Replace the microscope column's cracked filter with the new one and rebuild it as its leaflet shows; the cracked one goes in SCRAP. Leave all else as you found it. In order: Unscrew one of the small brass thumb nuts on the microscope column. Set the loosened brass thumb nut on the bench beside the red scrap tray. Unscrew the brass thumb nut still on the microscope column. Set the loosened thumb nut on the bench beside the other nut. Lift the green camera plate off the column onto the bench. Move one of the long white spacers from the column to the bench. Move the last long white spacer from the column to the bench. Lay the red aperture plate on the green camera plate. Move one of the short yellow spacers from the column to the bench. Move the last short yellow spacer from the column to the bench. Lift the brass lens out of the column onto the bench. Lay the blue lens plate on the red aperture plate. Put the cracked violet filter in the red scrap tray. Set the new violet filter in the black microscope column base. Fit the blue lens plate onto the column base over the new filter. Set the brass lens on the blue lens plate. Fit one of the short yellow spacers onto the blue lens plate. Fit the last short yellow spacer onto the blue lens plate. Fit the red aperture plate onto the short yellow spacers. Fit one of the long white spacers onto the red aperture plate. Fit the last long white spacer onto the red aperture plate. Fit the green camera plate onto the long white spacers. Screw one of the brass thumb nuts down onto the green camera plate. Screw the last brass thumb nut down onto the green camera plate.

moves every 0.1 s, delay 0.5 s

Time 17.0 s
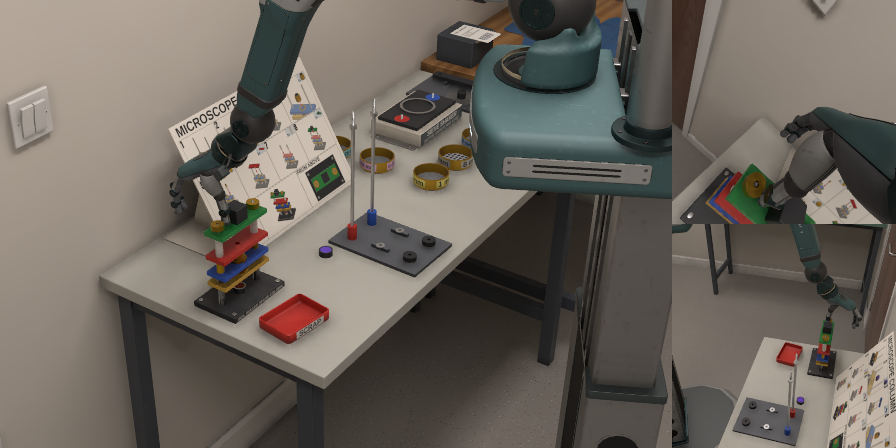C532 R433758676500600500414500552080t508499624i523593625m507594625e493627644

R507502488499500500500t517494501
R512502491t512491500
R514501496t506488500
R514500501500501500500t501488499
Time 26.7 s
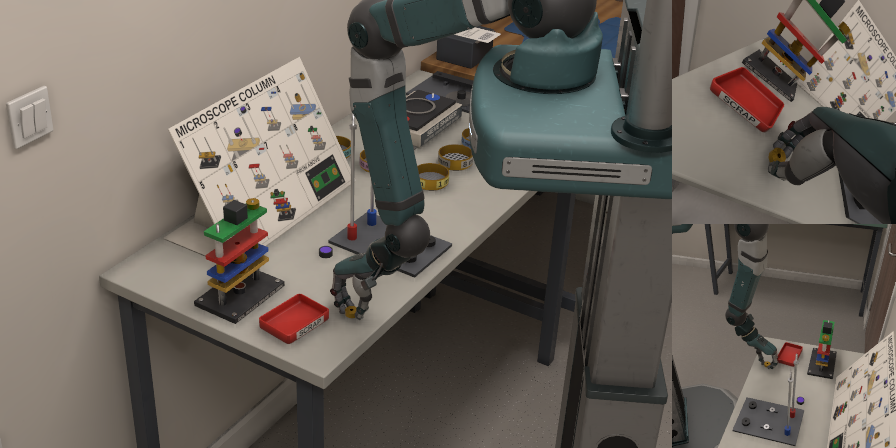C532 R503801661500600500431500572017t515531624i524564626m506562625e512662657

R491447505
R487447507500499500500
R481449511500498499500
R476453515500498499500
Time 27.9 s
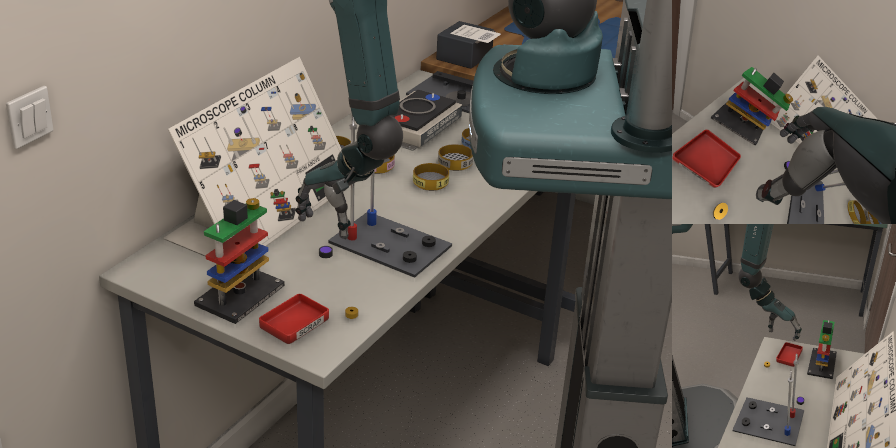C532 R486755672500600500428500569078t515500625i524593626m506593625e506613657

R462510522
R472523517500499500500
R486530509
R494527504
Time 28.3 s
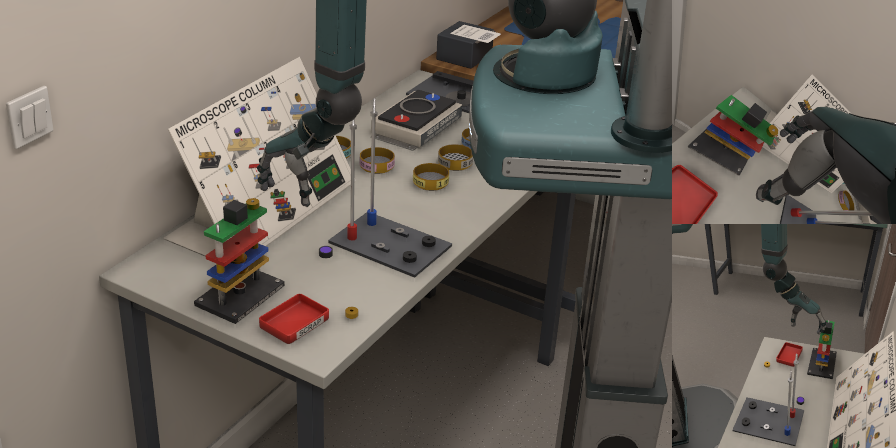C532 R468747683500600500426500567078t515500625i524593626m507593625e504609655

R495517503501500501500
R493507505
R495501509
R499500511500501500500t501501500
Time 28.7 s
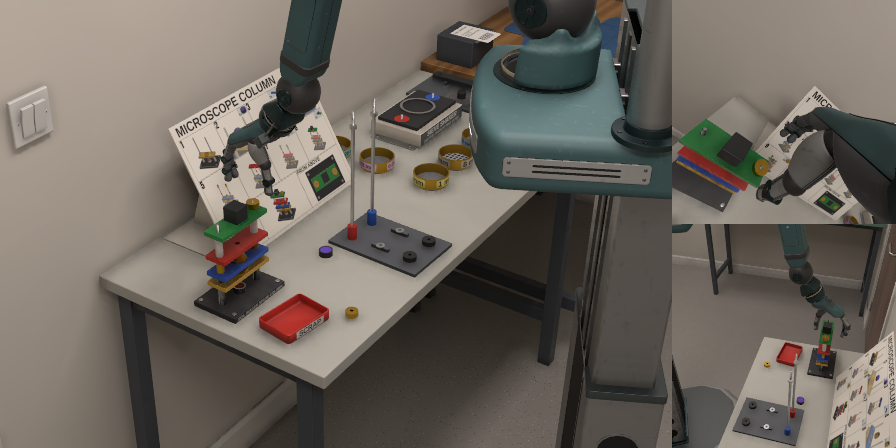C532 R454753692501600499424501565078t515500625i524593626m507593625e502619655

R498499513500502500500t501503500
R495499512t501505501
R491499509t501507501
R488499505501499501500t502509501
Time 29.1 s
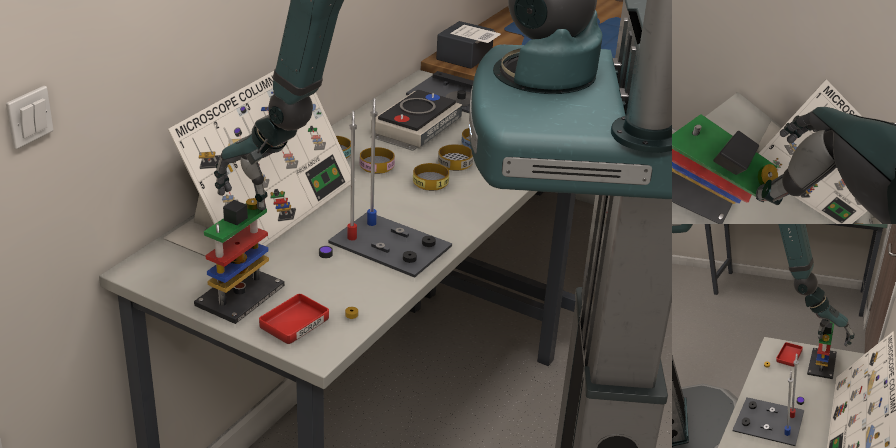C532 R451759693500600500424500565081t514498624i524593626m507593625e502625655

R487499500t505510501
R489500495500499500500t509509502
R492500491500499500500t512506502
R496501488500499500500t516502502
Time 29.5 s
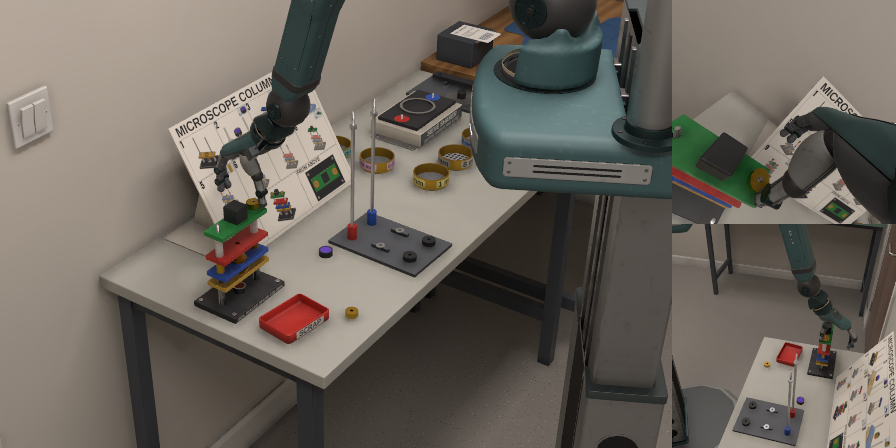C532 R451759697501600500425501566084t513494623i524593626m507593625e502627656

R503502487500499500500t516497501
R508501489t509494500
R510500494t501493499
R511500497500501500500t495494499
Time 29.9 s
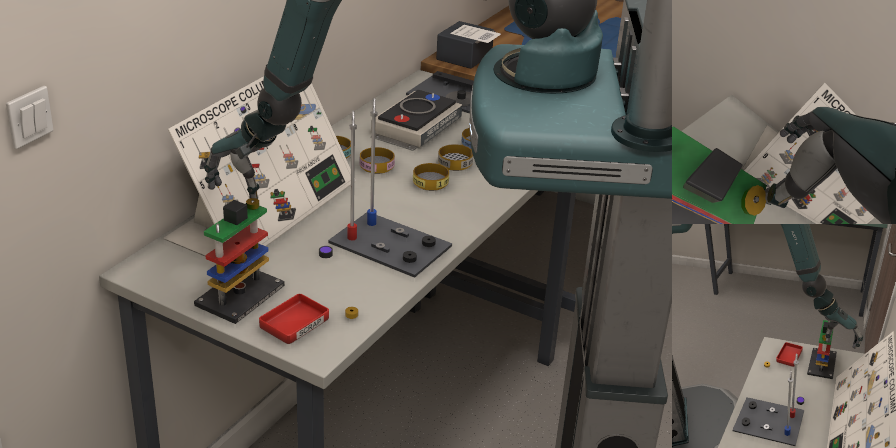C532 R445758697500600500423500564071t507508624i524593626m507593625e501628655

R511500501500502500500t492494499
R510499505500503500500t491496499
R508499510t490497499
R504499512500502500500t490500500
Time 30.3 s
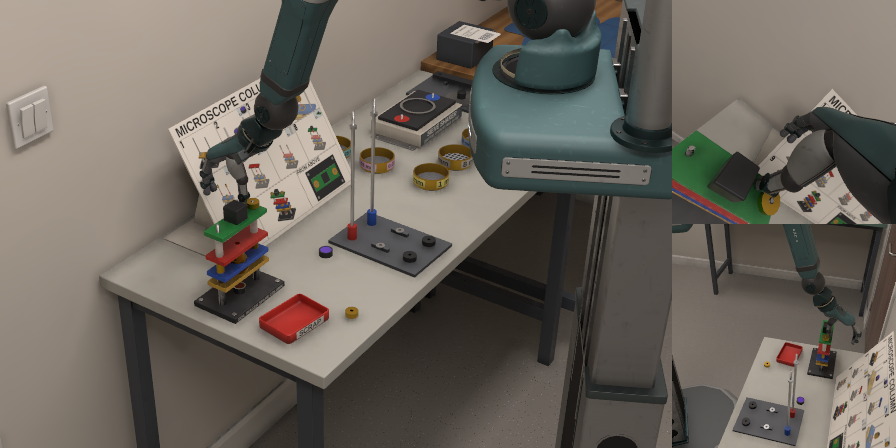C532 R446759692500600500422500563073t523506625i524593626m507593625e500626654

R499500513t492503500
R494499511t495504500
R491500507t499504500
R489499503500499500500t501504501
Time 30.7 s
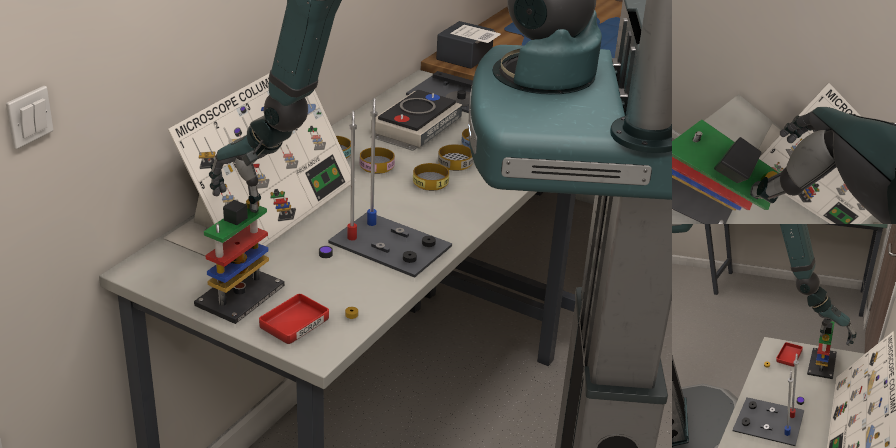C532 R451759694500600500424500565082t518496624i524593626m507593625e502625655

R489500499t504504501
R490500495500498500500t506503501
R492500491500498500500t509503501
R495500488500498500500t514502502
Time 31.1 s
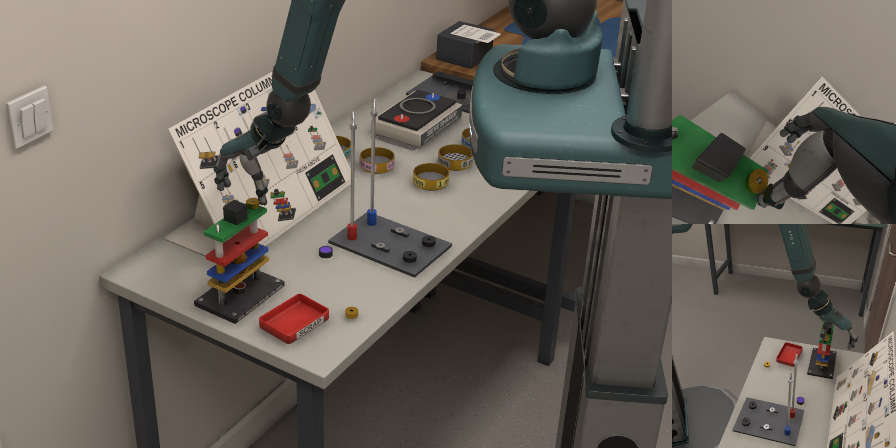C532 R450759698500600500425500566081t509498623i524593626m507593625e502627656

R501500487t519499502
R507501487t521493501
R513502491t514489500
R515501497t507488499
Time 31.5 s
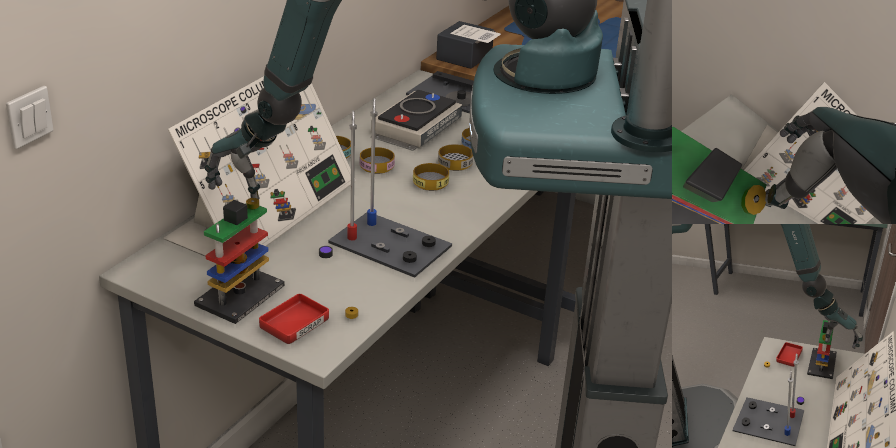C532 R446758697500600500423500564077t503502623i524593626m507593625e501628655

R513500503500502500500t497495499
R510500506500503500500t492499500
R507500508t491501500
R505500511500502500500t491503500
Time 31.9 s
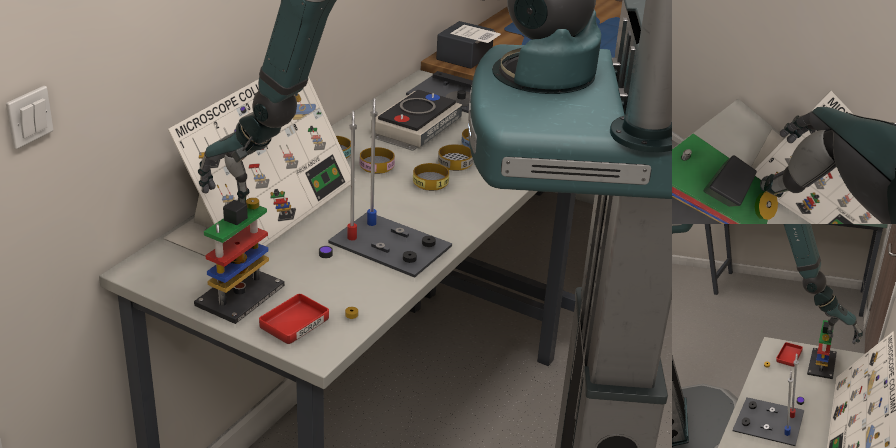C532 R446758692500600500422500563075t522504625i524593626m507593625e500626653

R502500509t491505500
Rt493506500
Rt496507501
hold
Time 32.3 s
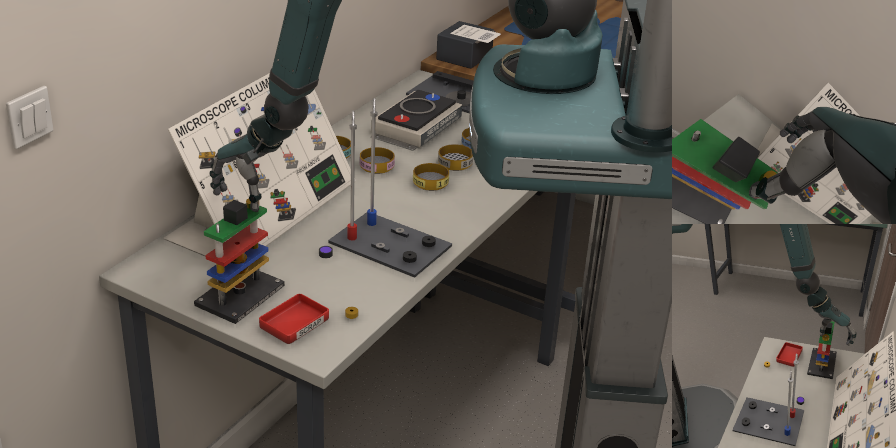C532 R451758694500600500424500565082t521496624i524593626m507593625e502625655

Rt501504501
Rt503504501
R499500503t504503501
R496500506500501500500t505503501
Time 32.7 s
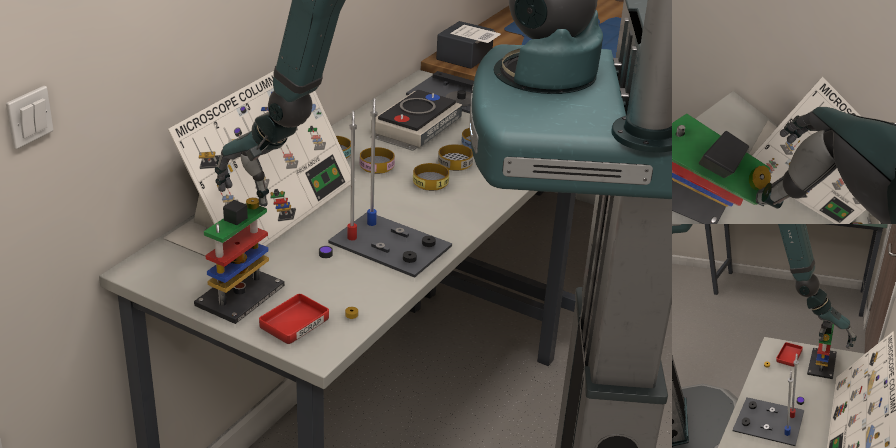C532 R452759696500600500425500566079t511499624i524593626m507593625e502625656

R493500508t505503500
R490500506500500500500t506504500
R488500502500499500500t507506501
R487499497500498500500t509506501
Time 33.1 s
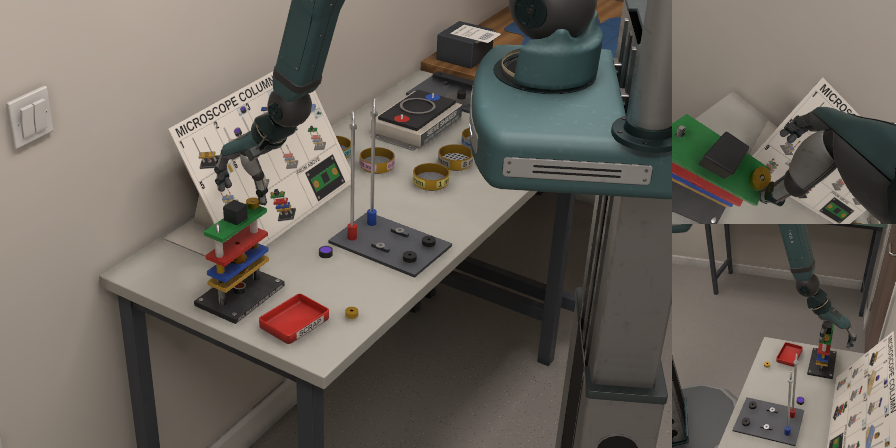C532 R452758696500600500425500566078t510501624i524593626m507593625e502625656

R490500493t511504501
R494500490500499501500t515501501
R500501488500499500500t515496501
R505501488t509493500
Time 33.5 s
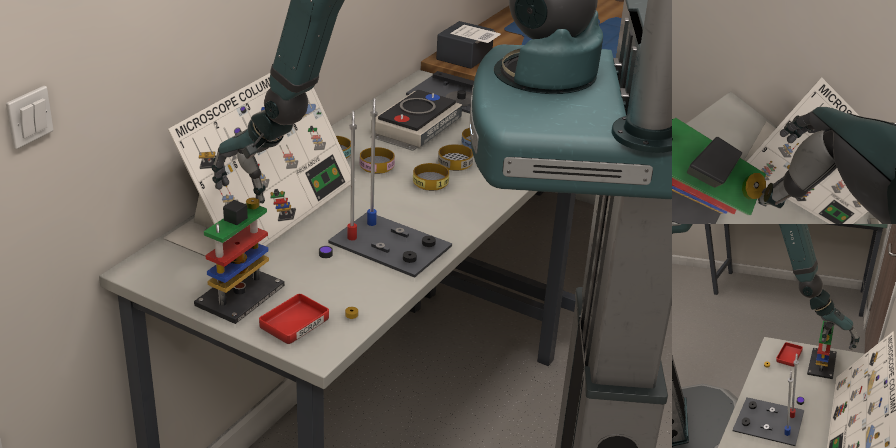C532 R448758698500600500425500566078t509501624i524593626m507593625e502627656

R509501491t503492500
R511500495t495495499
R511500499500502500500t492496499
R511500503t492498499
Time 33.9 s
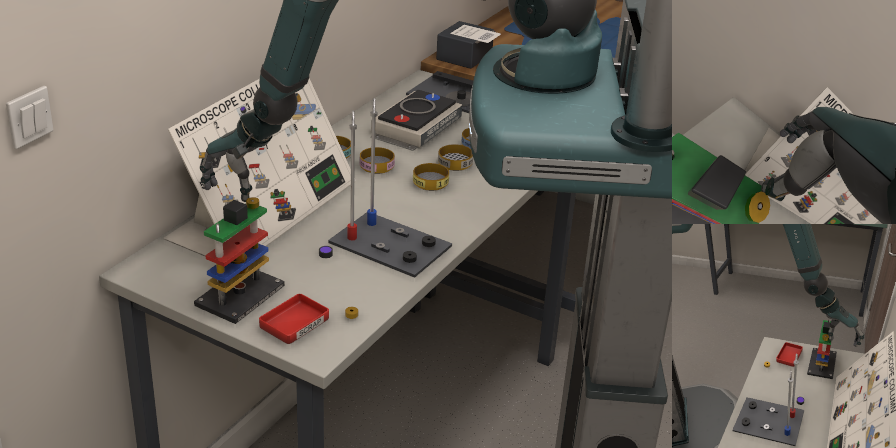C532 R445758695500600500423500564070t517508625i524593626m507593625e500627654

R509500508500502500500t491499500
R506500511500502500500t491500500
R501500512500502500500t491503500
R497500512t494505500
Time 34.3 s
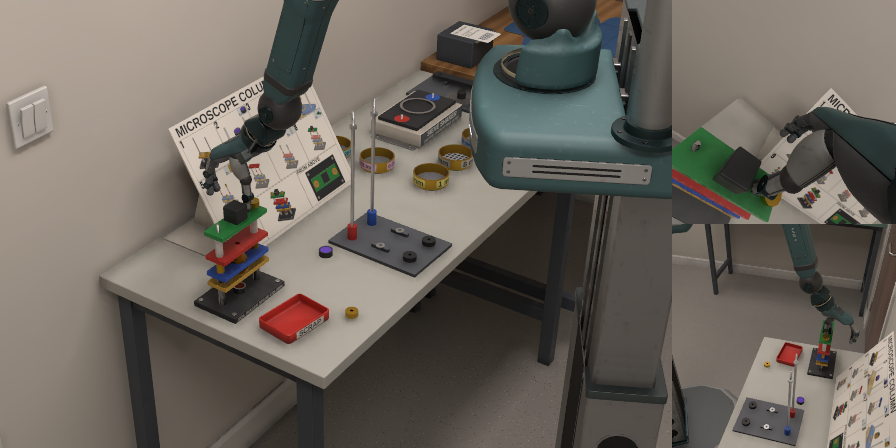C532 R448758692500600500423500563078t522501625i524593626m507593625e501625654

R493500509t498505500
R490499506t501505501
R489499501500499500500t503503501
R489500497500498500500t505503501
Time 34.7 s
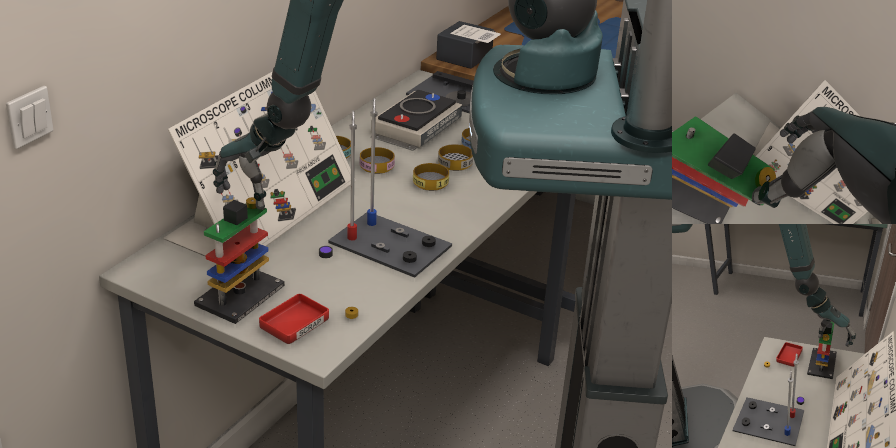C532 R452758695500600500425500566083t514496624i524593626m507593625e502625656

R491501492500498500500t508502501
R494501489500498500500t511500501
R499501487t515498501
R504502486t516493501
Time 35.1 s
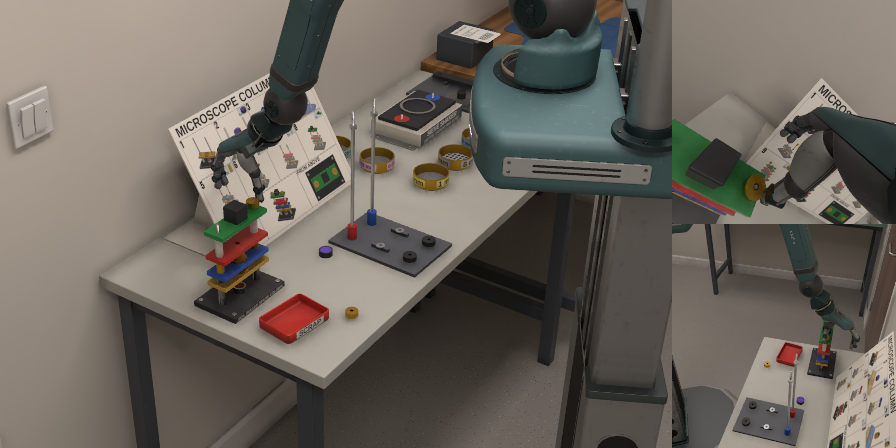C532 R449758699500600500425500566079t508500623i524593626m507593625e502627656

R510502489t511490500
R513501493t506487499
R514500499t500489499
R512500504500502500500t498493499
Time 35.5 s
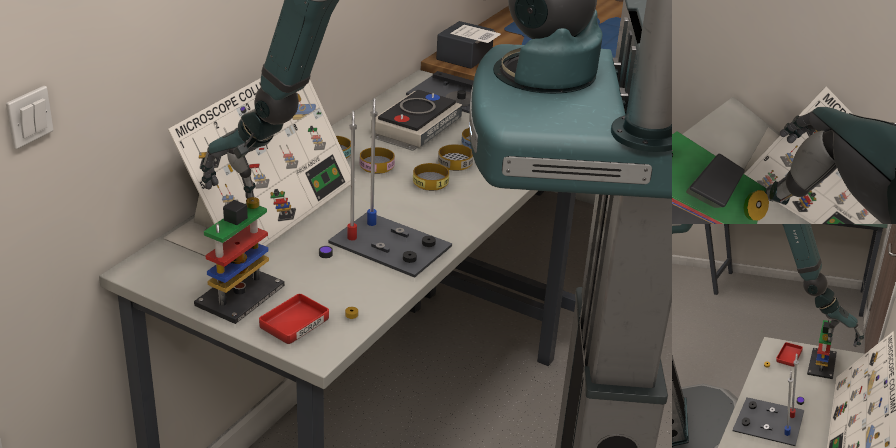C532 R445758696500600501423500563070t508509624i524593626m507593625e500627654

R509501507500502500500t496496499
R506500510500502500500t494501500
R502500511500502500500t493504500
R498499512t494506501
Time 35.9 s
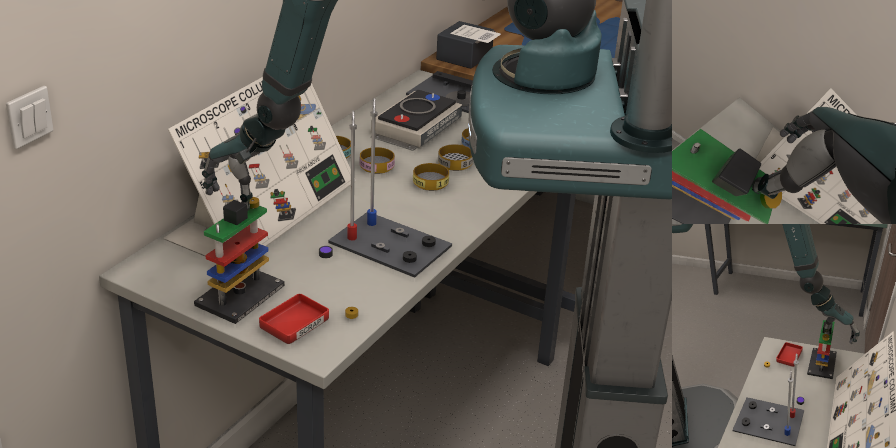C532 R449758692500600500423500564080t523498624i524593626m507593625e501625654

R493499510t496507501
R489499507t498508501
R487500502500499500500t501509501
R487500497500498500500t504510501
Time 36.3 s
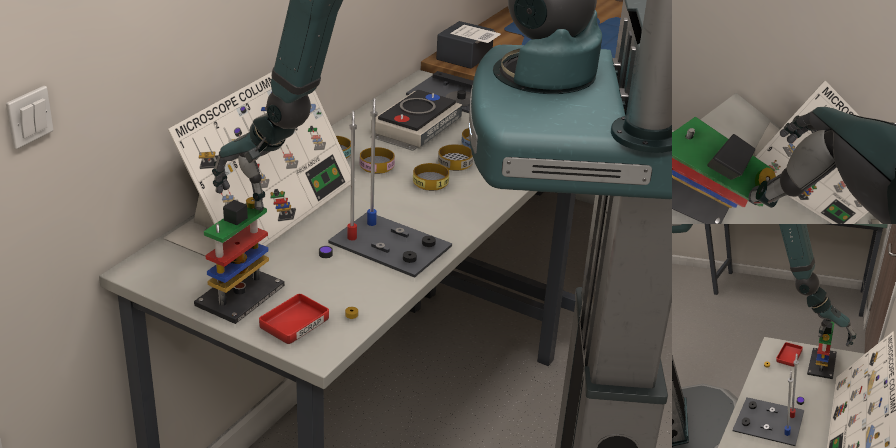C532 R452758695500600500425500566084t519494624i524593626m507593625e502625656

R490500492500498500500t508508502
R493500489500498500500t511505502
R498501487t515501502
R504502487t516495501
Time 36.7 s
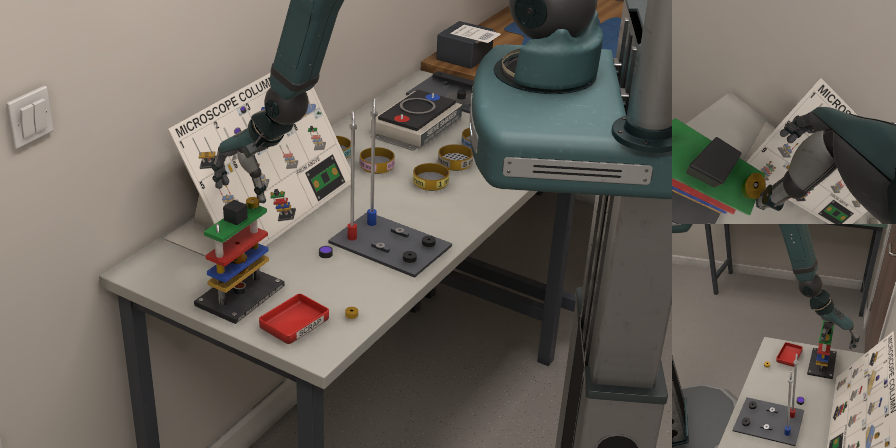C532 R448758698500600500425500566081t508497623i524593626m507593625e502627656

R509501490t511492500
R513501494t505489499
R513500499500501500500t500489499
R511500503500502500500t497492499
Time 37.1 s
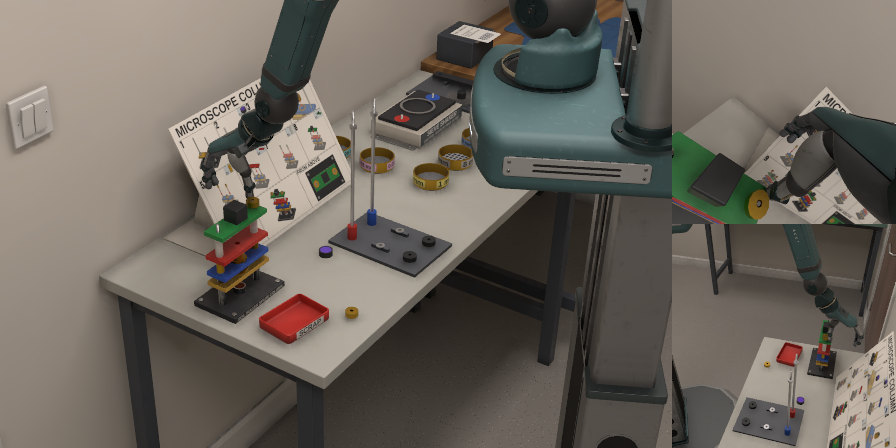C532 R445757696500600500423500563069t509510625i524593626m507593625e500627654

R509500507500502500500t494494499
R506500510500502500500t493497499
R502500511t492500500
R497500511500501500500t492503500
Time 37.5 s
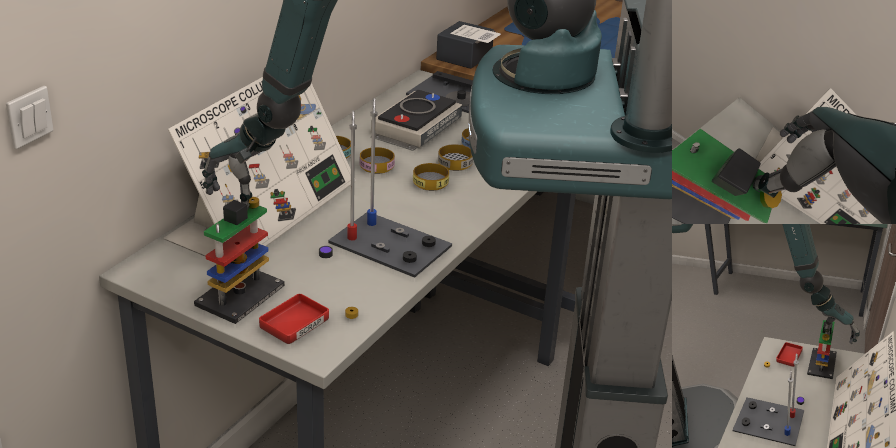C532 R448758692500600500423500564075t524504625i524593626m507593625e501625654

R493499510t494505500
R489499507t496507501
R487499502500499500500t500507501
R487500497500498500500t503507501
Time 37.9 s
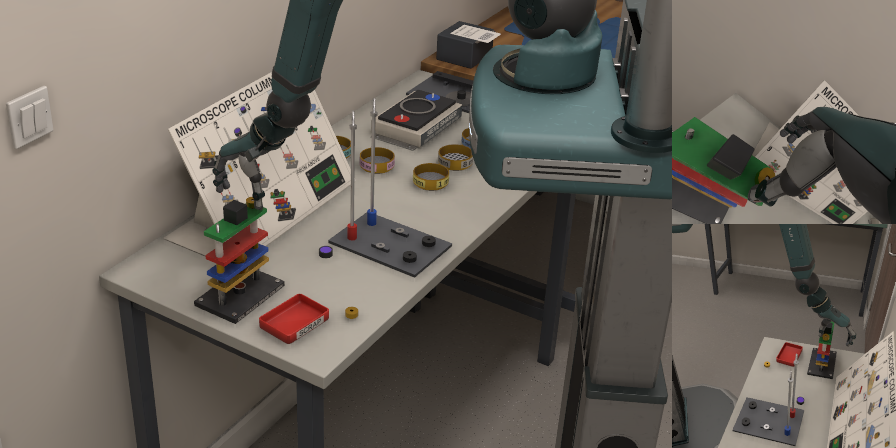C532 R452758695500600500425500566084t520494624i524593626m507593625e502625656

R489500492500498500500t507508501
R493500489500498500500t511505502
R498500488t516503502
R503501487500500500500t519497502
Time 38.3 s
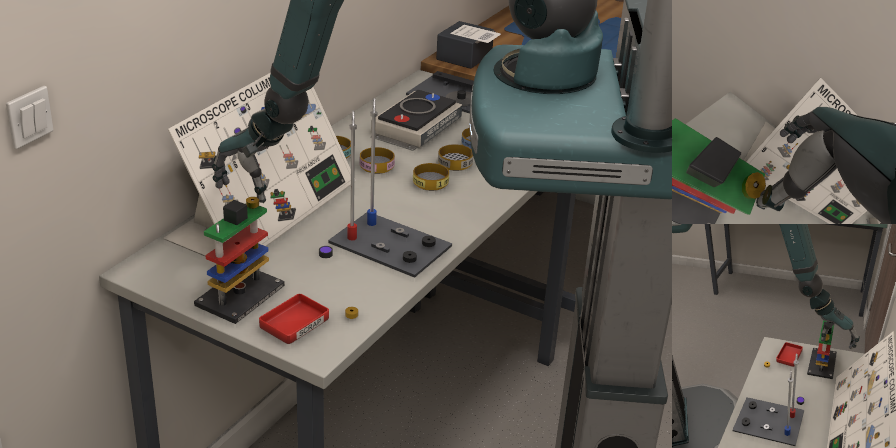C532 R449758698500600500425500566083t509496623i524593626m507593625e502627656

R509502489t517492501
R513502493t510488500
R511500498t503490499
Rt497494499
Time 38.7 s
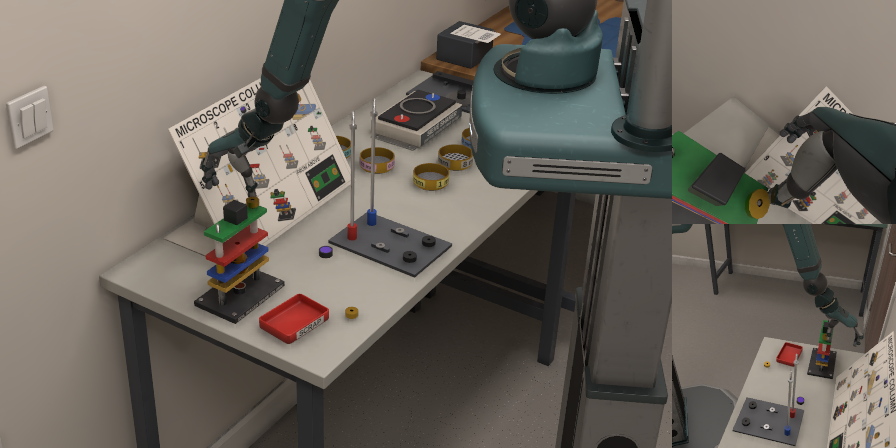C532 R445757695500600500422500563068t507510624i524593626m507593625e500626654

Rt493499499
Rt492501500
Rt494502500
R501500500i499497499m500495500
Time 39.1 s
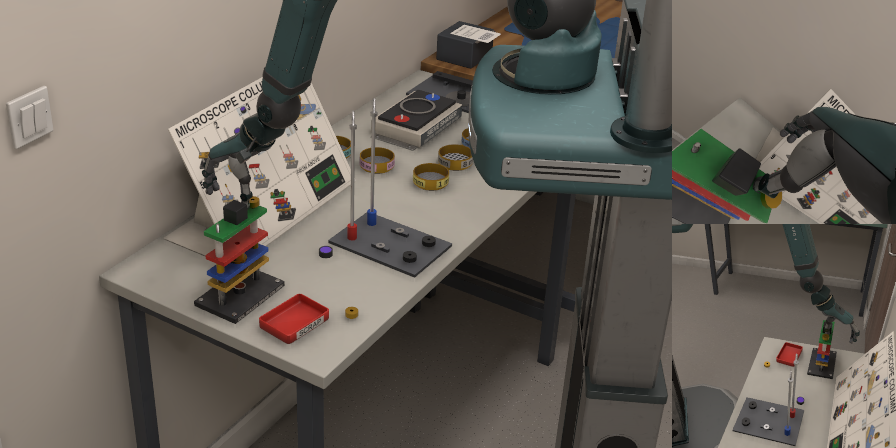C532 R448758692500600500423500563078t524501625i524593626m507593625e500625654

R508500495i499490499m500488500
R515500489500501500500i500489500m500488500
R520500488t499508501i500498501m500499500
R520499491500501500500t501528499i499491500m499492498
